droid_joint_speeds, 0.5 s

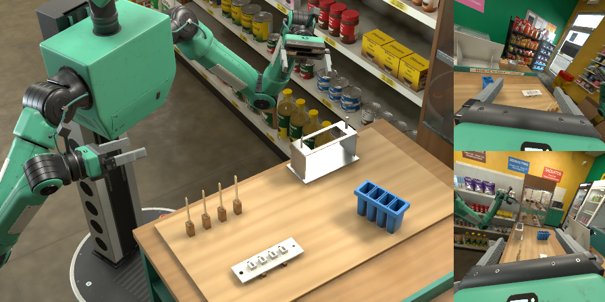R joints 11 51 27 131 -59 65 -47, 425 -282 376, 39 92 -7, 86 -34 38, 110. L joints 29 29 14 126 -99 77 -3, 551 256 347, 63 -77 -13, -74 -64 19, 110. Torso joints 636. Base. Camera 1349 -999 1316, -51 57 -64, 78 63 -5

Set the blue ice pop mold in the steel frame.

[0.01, 0.01, 0.00, 0.00, 0.00, 0.00, 0.01, 0.00, 0.48, 0.01, -0.81, -0.36, 0.00, -0.10, 0.33, 0.00, -0.004, 0.000, 0.000, 0.000]
